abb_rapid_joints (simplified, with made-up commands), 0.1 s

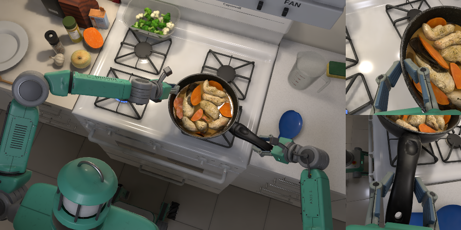R joints 116 80 67 95 134 70 -65, 492 -448 125, 21 68 -70, 95 -31 -1, 37. L joints 120 5 60 89 83 36 83, 611 -82 129, 55 -39 -74, -29 -92 26, 6. Torso joints 299. Base. Camera 99 -255 1282, 33 12 -94, 31 -95 -1
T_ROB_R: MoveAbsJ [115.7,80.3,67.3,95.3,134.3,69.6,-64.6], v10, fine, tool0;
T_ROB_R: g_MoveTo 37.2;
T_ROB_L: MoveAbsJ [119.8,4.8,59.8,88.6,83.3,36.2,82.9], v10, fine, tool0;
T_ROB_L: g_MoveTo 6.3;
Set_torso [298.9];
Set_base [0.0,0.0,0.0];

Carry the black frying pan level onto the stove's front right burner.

T_ROB_R: MoveAbsJ [114.7,81.6,66.7,91.3,134.8,71.5,-69.1], v300, fine, tool0;
T_ROB_R: g_MoveTo 27.4;
T_ROB_L: MoveAbsJ [118.4,0.0,59.7,85.3,81.1,36.3,85.6], v300, fine, tool0;
T_ROB_L: g_MoveTo 0.0;
Set_base [0.0,-0.3,0.0];
